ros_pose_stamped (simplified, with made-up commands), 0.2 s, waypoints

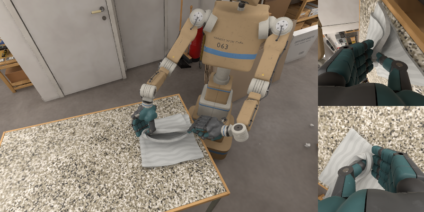R 696 -365 125, 34 -1 -94, -34 -94 -11, 3, tips 0 -17 181, 43 12 183, 14 12 183, -14 12 183, -43 12 183. L 574 -92 129, -18 -87 -46, 20 43 -88, 0, tips 0 23 179, 43 -3 183, 14 -3 183, -14 -3 183, -43 -3 183. Camera 1260 -39 1049, -63 -25 -74, -35 94 -3
right_pose: {position: {x: 0.6961, y: -0.3652, z: 0.1247}, orientation: {x: -0.969, y: 0.179, z: -0.171, w: 0.024}}
right_gripper: {position: 0.0035}
right_thumb: {thumb_x: 0.0000, thumb_y: -0.0169, thumb_z: 0.1810}
right_index: {index_x: 0.0427, index_y: 0.0124, index_z: 0.1834}
right_middle: {middle_x: 0.0142, middle_y: 0.0124, middle_z: 0.1834}
right_ring: {ring_x: -0.0142, ring_y: 0.0124, ring_z: 0.1834}
right_little: {little_x: -0.0427, little_y: 0.0124, little_z: 0.1834}
left_pose: {position: {x: 0.5736, y: -0.0923, z: 0.1287}, orientation: {x: -0.135, y: -0.844, z: 0.518, w: 0.022}}
left_gripper: {position: 0.0003}
left_thumb: {thumb_x: 0.0000, thumb_y: 0.0235, thumb_z: 0.1793}
left_index: {index_x: 0.0427, index_y: -0.0026, index_z: 0.1833}
left_middle: {middle_x: 0.0142, middle_y: -0.0026, middle_z: 0.1833}
left_ring: {ring_x: -0.0142, ring_y: -0.0027, ring_z: 0.1833}
left_little: {little_x: -0.0427, little_y: -0.0026, little_z: 0.1832}

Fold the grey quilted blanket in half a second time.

right_pose: {position: {x: 0.6987, y: -0.3668, z: 0.1253}, orientation: {x: -0.982, y: 0.105, z: -0.154, w: -0.001}}
right_gripper: {position: 0.0002}
right_thumb: {thumb_x: 0.0000, thumb_y: -0.0140, thumb_z: 0.1802}
right_index: {index_x: 0.0427, index_y: 0.0115, index_z: 0.1831}
right_middle: {middle_x: 0.0142, middle_y: 0.0115, middle_z: 0.1831}
right_ring: {ring_x: -0.0142, ring_y: 0.0115, ring_z: 0.1831}
right_little: {little_x: -0.0427, little_y: 0.0115, little_z: 0.1831}
left_pose: {position: {x: 0.5734, y: -0.0906, z: 0.1284}, orientation: {x: -0.133, y: -0.845, z: 0.517, w: 0.023}}
left_gripper: {position: 0.0000}
left_thumb: {thumb_x: 0.0000, thumb_y: 0.0153, thumb_z: 0.1768}
left_index: {index_x: 0.0427, index_y: 0.0014, index_z: 0.1814}
left_middle: {middle_x: 0.0142, middle_y: 0.0014, middle_z: 0.1814}
left_ring: {ring_x: -0.0142, ring_y: 0.0008, ring_z: 0.1818}
left_little: {little_x: -0.0427, little_y: 0.0014, little_z: 0.1813}
